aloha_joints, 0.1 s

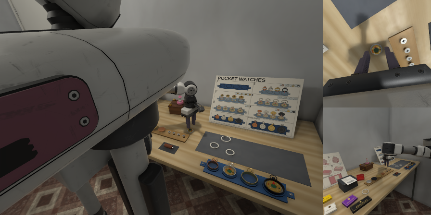R joints -57 98 93 115 84 84 47, 684 -7 53, -1 0 -100, -97 26 1, 38. Torso joints 584. Base. Camera 6 -291 548, 73 51 -45, 52 -84 -11
[-0.989, 1.713, 1.628, 2.008, 1.458, 1.460, 0.825, 0.35, 0.584, 0.000, 0.000, 0.000]

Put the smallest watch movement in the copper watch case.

[-0.990, 1.694, 1.661, 1.987, 1.492, 1.440, 0.847, 0.35, 0.584, 0.000, 0.000, 0.000]
